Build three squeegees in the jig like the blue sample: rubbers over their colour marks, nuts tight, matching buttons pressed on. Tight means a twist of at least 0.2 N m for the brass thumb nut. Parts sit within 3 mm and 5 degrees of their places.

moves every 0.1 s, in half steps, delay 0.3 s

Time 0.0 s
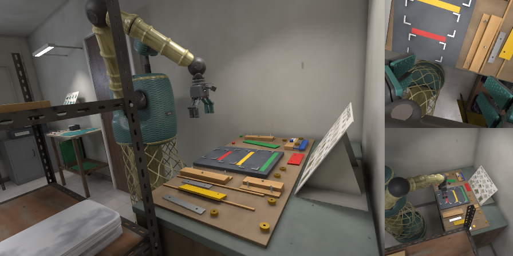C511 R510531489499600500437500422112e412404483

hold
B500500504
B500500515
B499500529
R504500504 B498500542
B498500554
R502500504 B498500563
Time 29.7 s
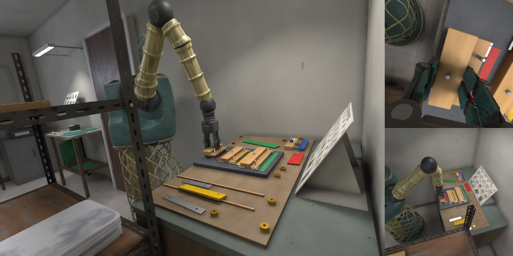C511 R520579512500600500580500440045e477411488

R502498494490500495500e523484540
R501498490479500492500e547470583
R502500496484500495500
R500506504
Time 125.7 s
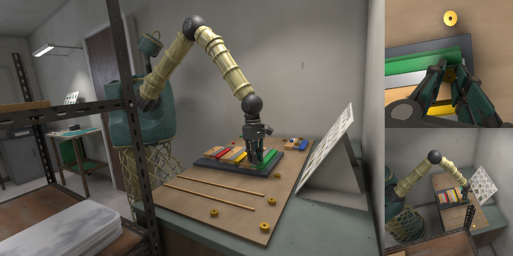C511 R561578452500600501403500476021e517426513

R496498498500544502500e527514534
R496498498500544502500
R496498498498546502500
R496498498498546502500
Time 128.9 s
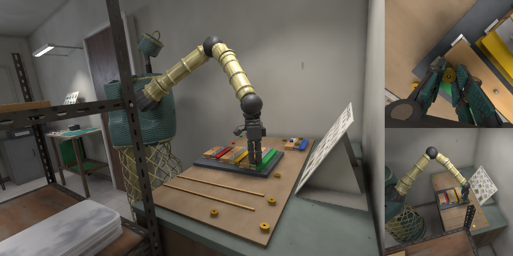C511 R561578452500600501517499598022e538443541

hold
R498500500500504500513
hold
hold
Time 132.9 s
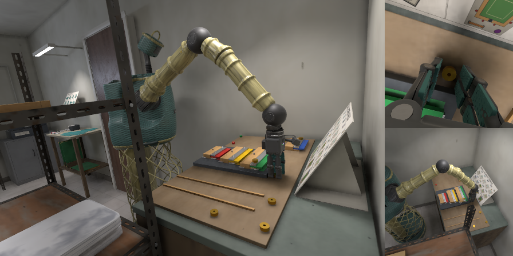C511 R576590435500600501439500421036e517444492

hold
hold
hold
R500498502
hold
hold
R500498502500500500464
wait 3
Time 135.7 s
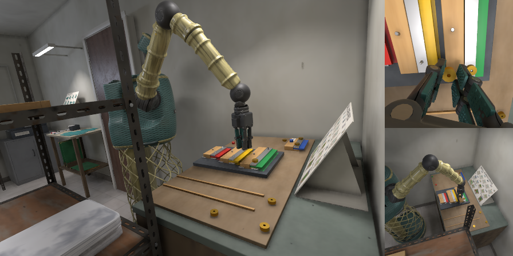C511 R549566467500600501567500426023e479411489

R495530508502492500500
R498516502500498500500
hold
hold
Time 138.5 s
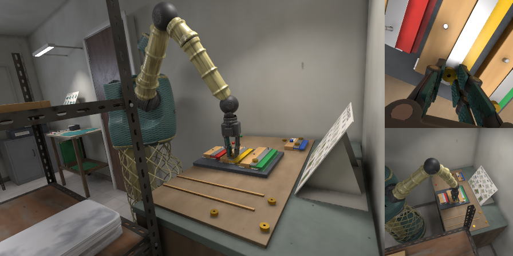C511 R541577475499600501589501455023e482415485

hold
R500498500500546500500
R500498500500592500500
R500498500498608500500
R500498500498610500500
R500498498500610502500
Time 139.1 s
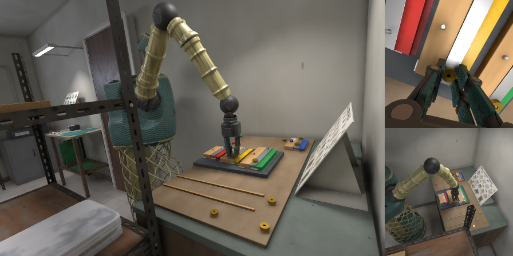C511 R541577475500600501576501435021e485414490

R498498498500608502500
R498498498498608502500
R498498498498610502500
R498498498500610502500
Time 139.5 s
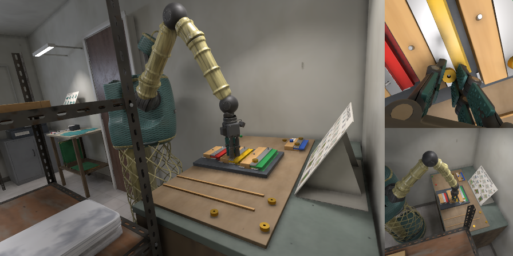C511 R541578475500600501502501400021e495412503

R496498498500608502500
R496498498498608502500
R496498498498608502500
R496498498498608502500
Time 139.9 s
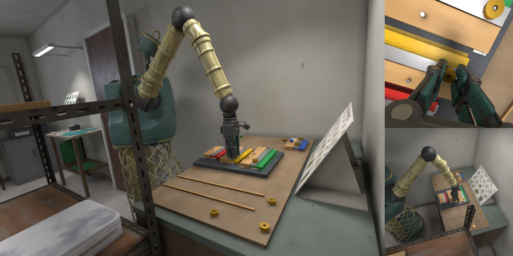C511 R541578475500600501428501431021e504412515

R494498498498610502500
R494498498498610502500
R494498498500608502500
R494498500500608502500e555538584
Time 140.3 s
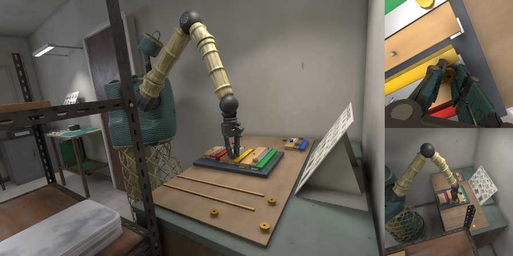C511 R541578475500600501400500507021e514415528

R496498500498610504500
R496498500498608504500
R496498500498608502500
R496500498500608502500
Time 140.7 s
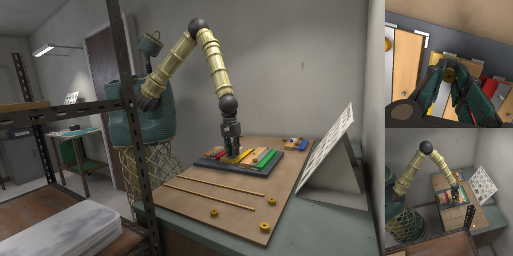C511 R541578475501600501438499579021e525422544

R496500500500608502500
R498498500498610502500
R498498500500610502500e533552556
R498500500500606502500
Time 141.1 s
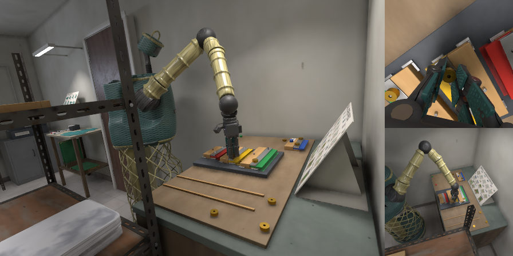C511 R541578475500600501516499599021e533432557

R498500500500600502500
R498498500498564502500
R498498500498524502500
hold
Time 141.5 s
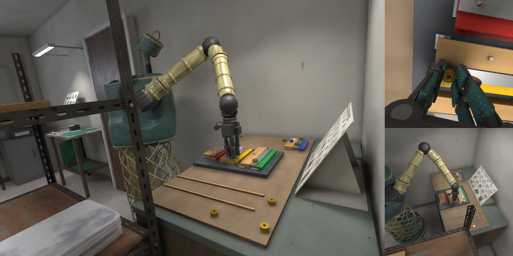C511 R541578475500600501583499556021e539441566

hold
R498498498500456500511e495488488
R498498498500410500500
R498500500500394500500
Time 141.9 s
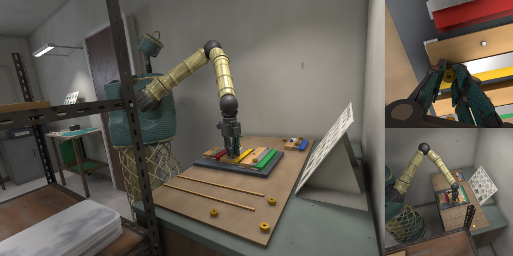C511 R541578475500600501592500538021e540443567

R498500500500392500500e477462460
R500498500500392500500
R502498502500392500500
R500500500500390500500
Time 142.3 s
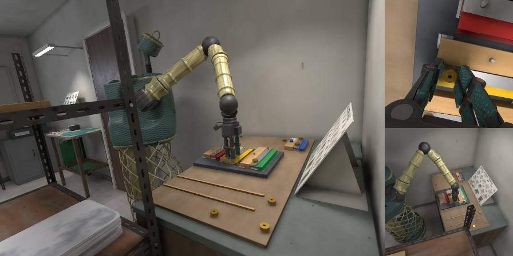C511 R541578475500600501551499586032e535435560

R498500500500390500500
R500498500500392500500e461460441
R500498502500392500500
R500498502500392500500
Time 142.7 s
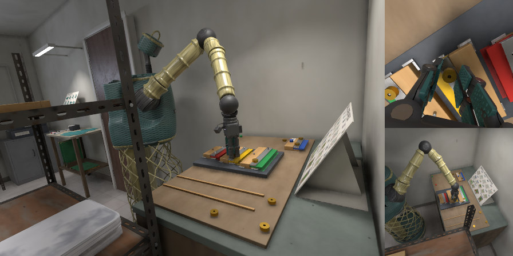C511 R541578474500600500471499596032e527425547

R500498500500392500500
R500500500500392500500
R500500500502392500500
R500498500502392500500
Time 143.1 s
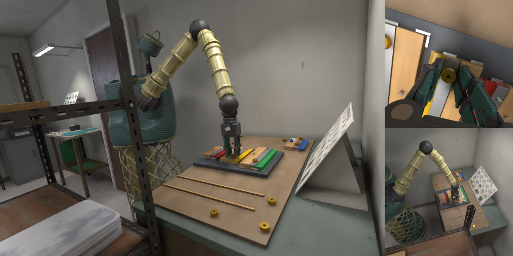C511 R541578475499600500410499543032e517417533

R500498500500392500500
R500500502500392498500
R500498502500392498500
R498498500500392500500
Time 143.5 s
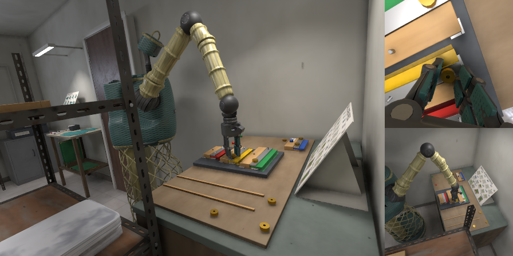C511 R541578474499600501408500462032e507413519

R500500502500392500500e466498453
R500500502500392500500
R500498502500392500500
R500498500500394500500
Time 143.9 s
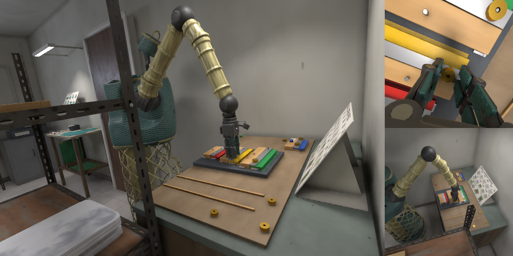C511 R541577474500600501466500406032e498412507

R498500500500394500500
R500500502500392498500
R500500502500396498500
R500500500500434500500
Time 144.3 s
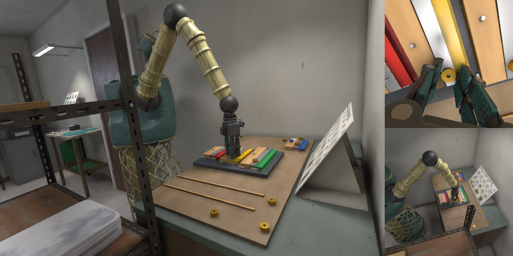C511 R541577475499600501547501411032e489413495

R500498500500476500500
hold
hold
R498500502500548500468
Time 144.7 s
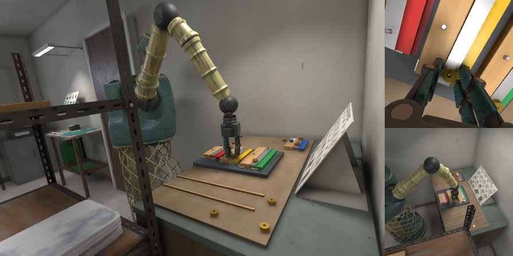C511 R541578474500600501589501454032e482415486

R498500500500594500500
R502500502500608500500
R502498502500610502500
R500498500500610502500
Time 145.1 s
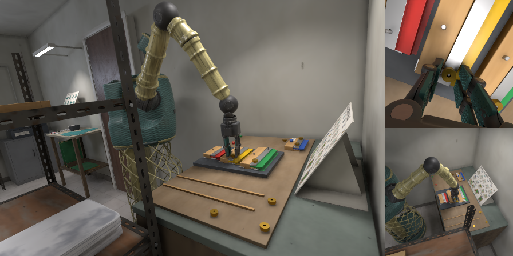C511 R541578475500600501576501435026e486413492

R500498500500608500500
R500498500498608500500
R500498498498608502500
R500498498500608502500
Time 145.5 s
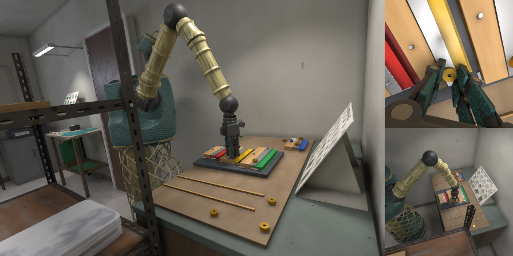C511 R541578475500600501502501400023e496412504

R500498498500608500500
R498498498498608500500
R498498496498608502500
R498498496498608502500e550518574
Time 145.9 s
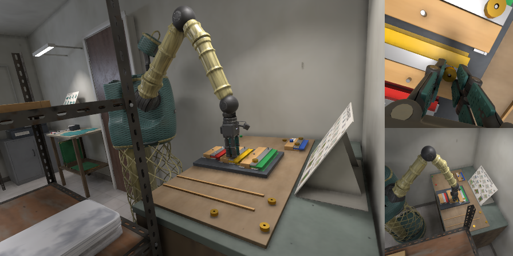C511 R541578475499600501428500431023e505412516

R498498496498608502500
R496498496498608502500
R496500496498608502500
R496500496498610502500
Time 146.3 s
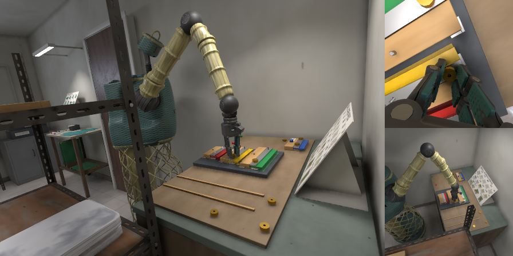C511 R541578475500600501400500507023e515416529

R494498496498610502500
R494498498498608504500e551548580
R494500498498608504500
R494500498498608502500
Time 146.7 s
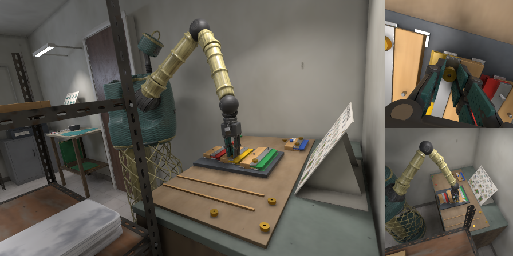C511 R542578475501600501438499579023e525423544

R494498498500608502500e537552561
R494498498500608502500
R496500500498608504500
R496500500498606504500
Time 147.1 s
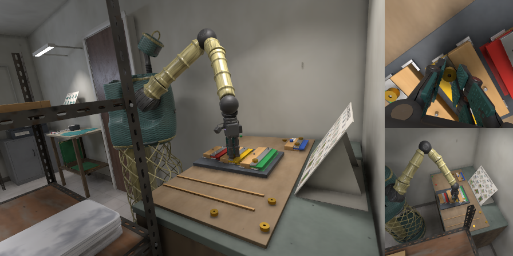C511 R541578475501600501516499599023e534433557

R496500500500600502500e523542538
R496498500500564502500
R496498500500524502500
hold
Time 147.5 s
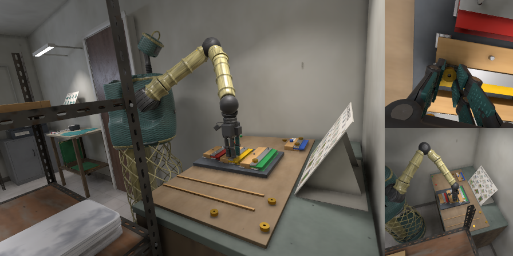C511 R541578475500600501583500556023e539443567

hold
R498500500500454500510
R498500502500410500509e484468473
R496498500500394500500
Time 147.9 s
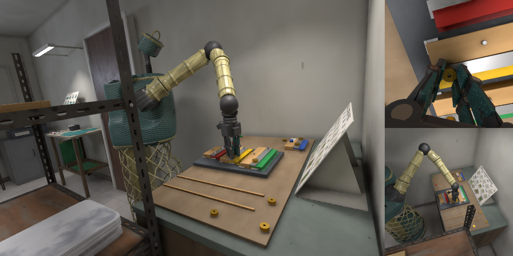C511 R541578475500600501592500538023e540444568

R498498500500392500500e477460462
R500498502500392500500
R500500502500392500500
R500498500500390500500
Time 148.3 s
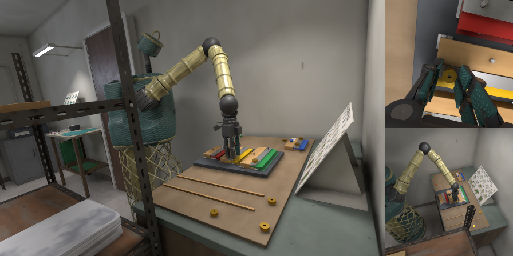C511 R541578474500600501551500586032e536436561

R500498500500390500500e465458445
R500498500500392500500
R500500502500392500500
R500500502502392500500
